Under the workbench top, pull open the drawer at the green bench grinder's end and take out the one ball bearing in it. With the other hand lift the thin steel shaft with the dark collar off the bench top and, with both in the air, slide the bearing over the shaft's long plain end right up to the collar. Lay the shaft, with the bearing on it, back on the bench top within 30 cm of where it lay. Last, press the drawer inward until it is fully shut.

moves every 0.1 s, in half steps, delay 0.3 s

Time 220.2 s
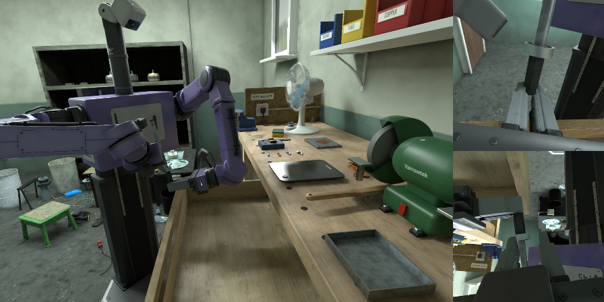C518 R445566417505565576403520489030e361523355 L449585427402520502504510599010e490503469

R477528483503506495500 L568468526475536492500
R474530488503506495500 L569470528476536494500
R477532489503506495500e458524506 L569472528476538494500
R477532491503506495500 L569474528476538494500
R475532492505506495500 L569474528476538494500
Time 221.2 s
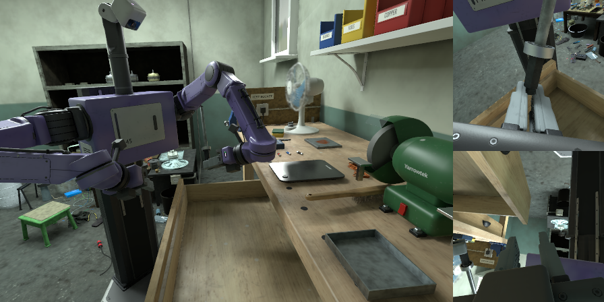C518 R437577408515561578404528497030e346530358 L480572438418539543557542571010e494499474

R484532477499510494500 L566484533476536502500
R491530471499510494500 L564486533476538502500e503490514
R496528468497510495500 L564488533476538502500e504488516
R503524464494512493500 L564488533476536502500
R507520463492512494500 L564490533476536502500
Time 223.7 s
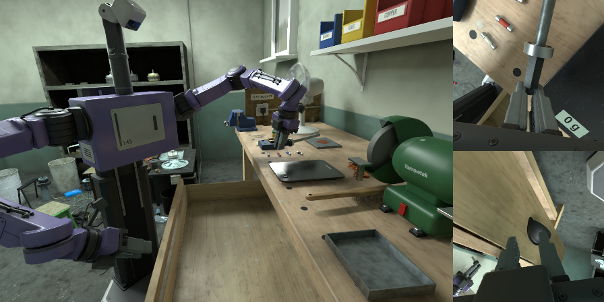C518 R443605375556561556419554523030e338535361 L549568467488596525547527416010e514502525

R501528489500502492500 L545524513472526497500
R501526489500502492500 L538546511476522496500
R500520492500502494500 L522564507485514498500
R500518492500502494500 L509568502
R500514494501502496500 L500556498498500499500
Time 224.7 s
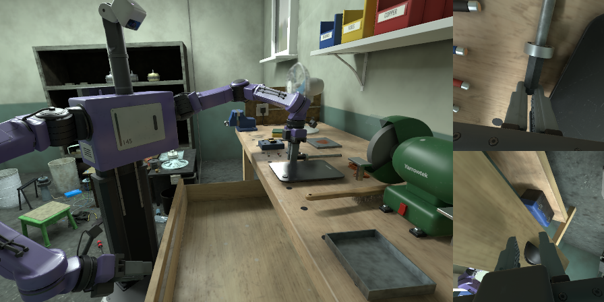C518 R444616370566553554427563526030e341540360 L563583471494600498522500402010e517516539

R500500500500500500470 L500504500500500502516
hold
hold
hold
hold
hold
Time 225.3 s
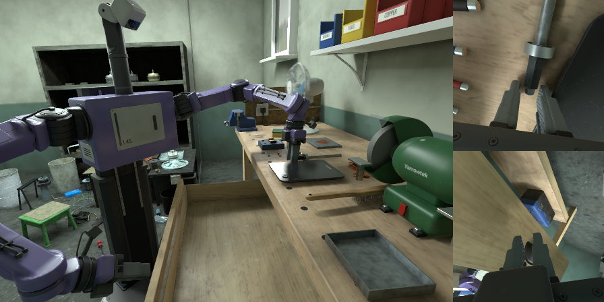C518 R444616370566552554428564527000e341540360 L562584471494600498522500402026e517516539

L500496500
L502474501
L504448501
L506418500
L508406500
L508412500
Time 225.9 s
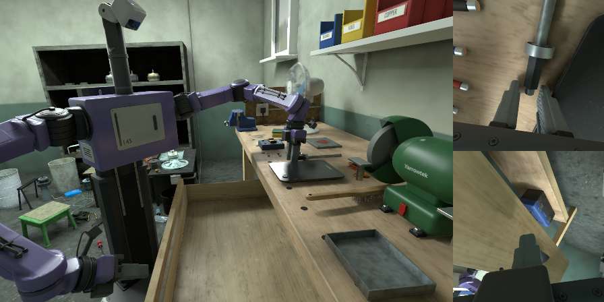C518 R444616370566552554428564527000e341540360 L563584471494600498522500402026e517516539

L506430500e496482493
L504460501
L502482501
hold
hold
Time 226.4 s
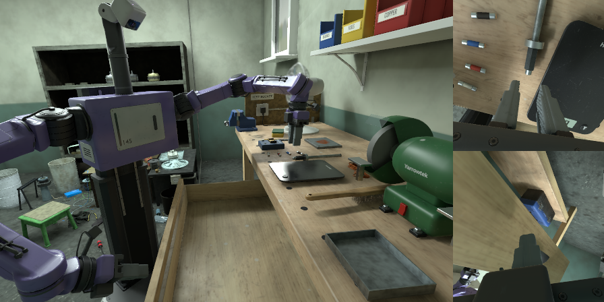C518 R444616370566552554428564527000e341540360 L564566471494600498522500402026e515510538

hold
R519500501
R538500503e529510491
R549500504e536512489
R544500503e531514492
R536500503
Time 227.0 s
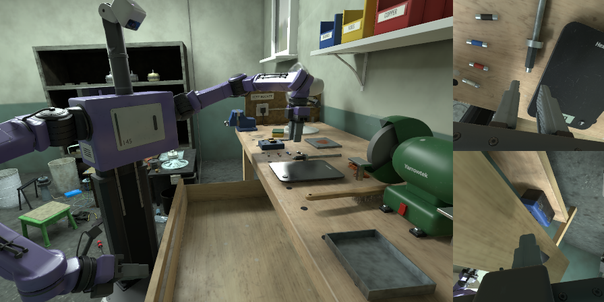C518 R445616370566552554428564527000e342540360 L564563471494600498522500402026e515510538

R533498502
R540500504501502498500
R553500505501506498500
R567500506503510495500
R576500506503514495500 L502502500
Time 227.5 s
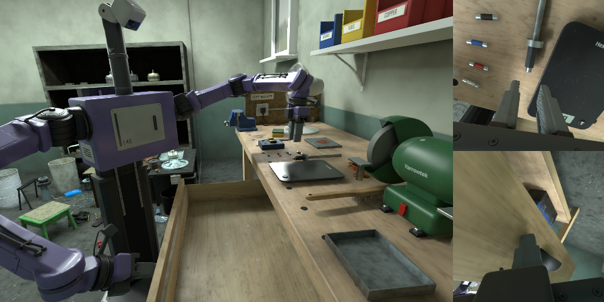C518 R453616370566552554427564527000e349543358 L564563471494600498522500402026e515510538

R588500506504518493500
R598500506506522490500
R607500506505524488500
R611500507507524488500
R609500505505524488500
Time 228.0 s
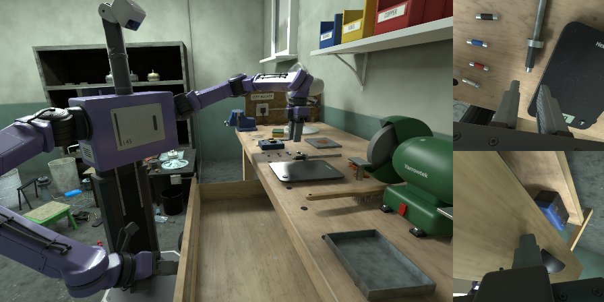C518 R468616372571549550432565533000e358546357 L564563471494600498522500403026e515510538

R609500505505526488500 L502500500
R607500506505526488500
R609500506505526488500
R609500506505524488500 L502502500
R609500505503524487500
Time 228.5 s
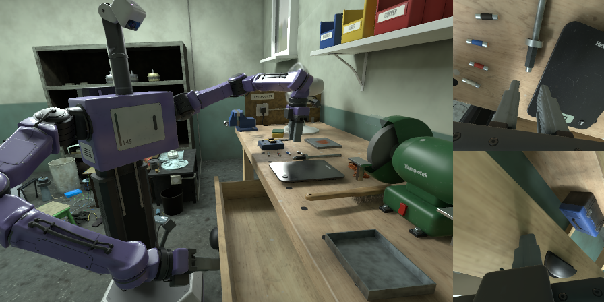C518 R492616374584540537446569548000e373554358 L564563471494600498522500402026e515510538

R606500504503524487500
R606498504503526487500
R607498506503526489500
R605498506501524489500
R597498506501522489500
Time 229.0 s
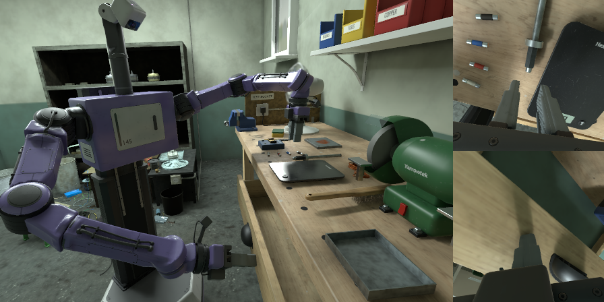C518 R516616375593530522463572559000e388566367 L564563471494600498522500402026e515510538

R582500506502518491500
R559500506500512494500
R540500504500506498500
R530500503
R527500501
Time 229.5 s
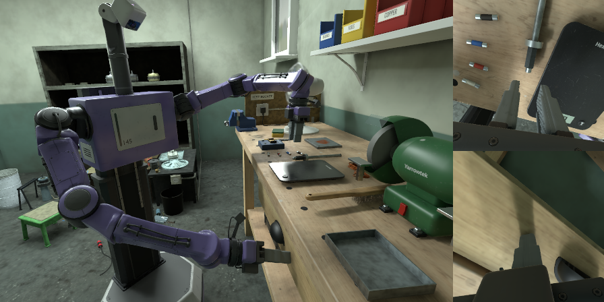C518 R539616376598522505481573566000e407576385 L565563471494600498522500402026e515510538

R529500501
R527500501
R517500504
hold
hold
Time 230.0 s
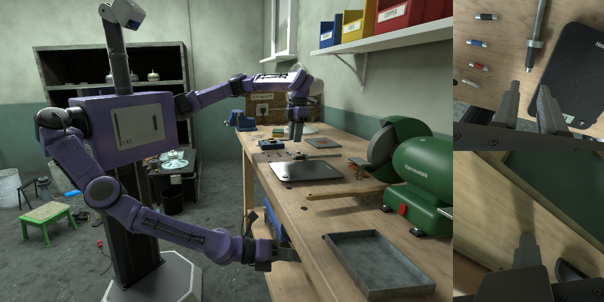C518 R546616377598521502483573566000e417573394 L564563471494600498522500402026e515510538

hold
hold
R485500500
R466500496
R434502494
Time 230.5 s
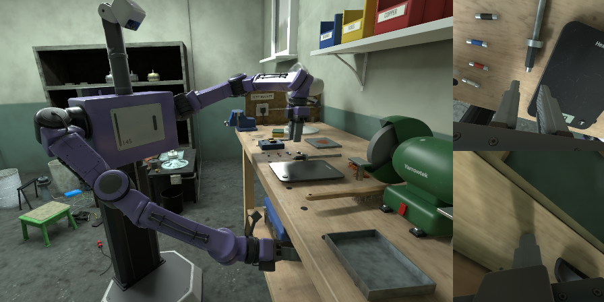C518 R548616377598521502483573566000e421571397 L564563471494600498522500402026e515510538

R414500493
R404500495
R410500496
R429500497
R448500497
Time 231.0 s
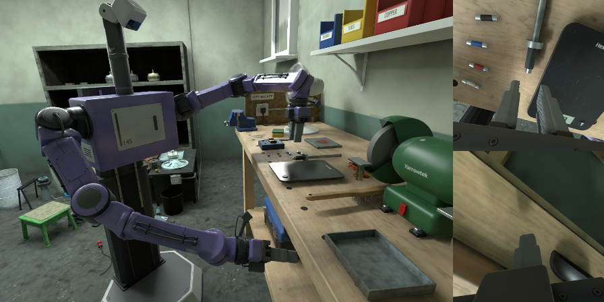C518 R539616376598521502483573566000e407577387 L565563471494600498522500402026e515510538

R470500497
hold
hold
hold
R500500500500500500540
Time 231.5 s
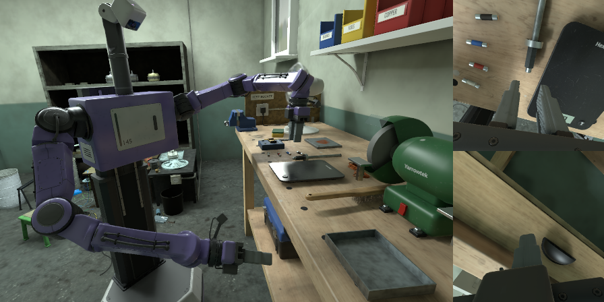C518 R524616376598521502483573566000e390581379 L565563471494600498522500402026e515510538

R500500500500500500540
R500500500500500500540
R500500500500500500520
hold
hold
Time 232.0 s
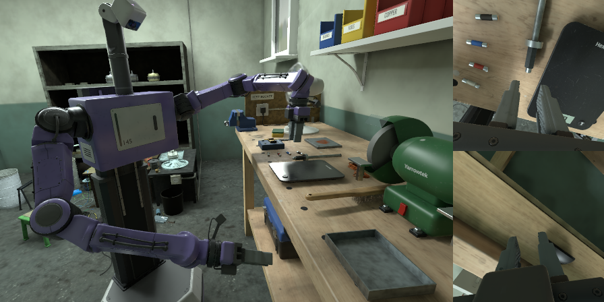C518 R524616375598521502483573566040e389581379 L565563471494600498522500402026e515510538

hold
hold
hold
hold
hold
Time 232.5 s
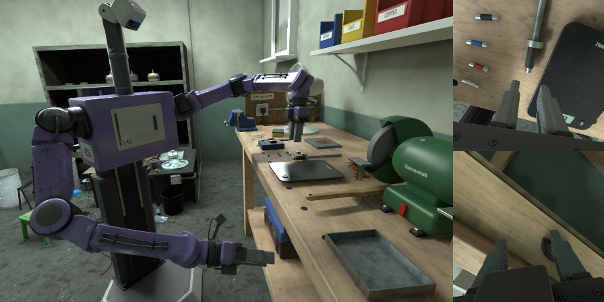C518 R524616375598521502483573566060e390581379 L565563471494600498522500402026e515510538

hold
hold
hold
hold
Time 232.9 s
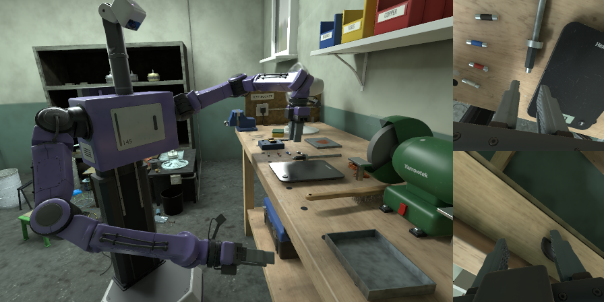C518 R524616375598521502483573566060e390581379 L565563471494600498522500402026e515510538

hold
hold
hold
hold
hold
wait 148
done
